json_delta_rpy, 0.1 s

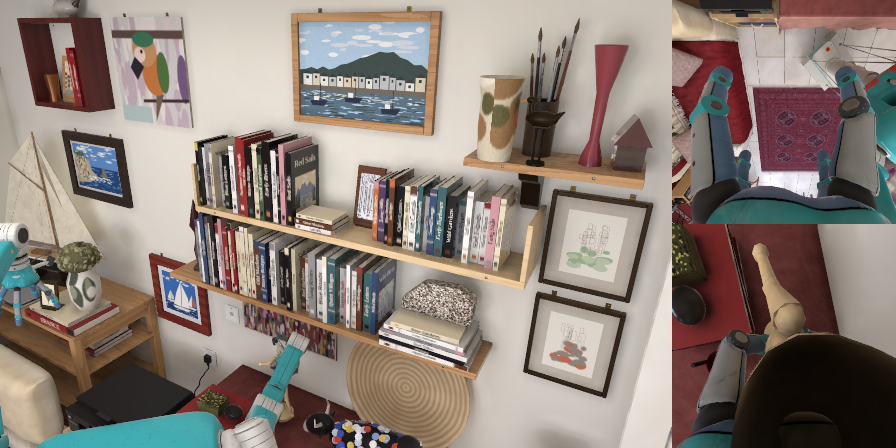R 648 -427 241, 45 21 -87, -13 -95 -30, 20, tips 0 -15 120, 14 0 122, 0 19 122, -19 0 120. L 457 282 735, 0 0 -100, 0 -100 0, 126, tips 0 73 123, 73 0 123, 0 -73 123, -73 0 123. Camera -906 -246 1450, 90 -23 -36, -24 -97 0

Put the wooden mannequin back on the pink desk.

{"right": {"position": {"x": -1.5, "y": 0.1, "z": -4.1}, "rotation": {"roll": -0.2, "pitch": 0.8, "yaw": 0.4}, "grip": 0.04}}
